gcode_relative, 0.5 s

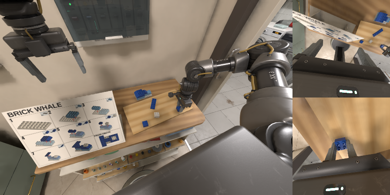R 409 -407 38, 0 0 -100, 98 -17 0, 30. L 498 101 402, 0 0 -100, 0 -100 0, 110. Head -24 48. Camera 123 -32 600, 61 -27 -74, -41 -91 0

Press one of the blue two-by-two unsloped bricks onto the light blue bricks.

T1 G91 G1 X25.0 Y13.0 Z28.5 A0.3 B0.1 C1.3 S19.5
